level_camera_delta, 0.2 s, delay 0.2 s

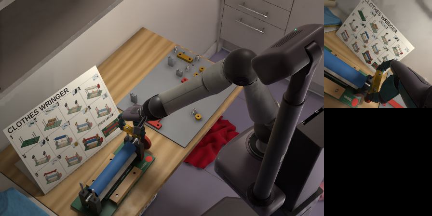R -104 1363 984, 2 100 1, -85 1 53, 70, tips 15 6 125, 23 90 126, 6 90 125, -10 43 55, -22 42 51. Base. Camera 1534, 0 78 63, 100 0 0

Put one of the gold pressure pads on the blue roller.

R501505500500500500485t503543491i499478499m500479496r500500500l500500500 B500500500
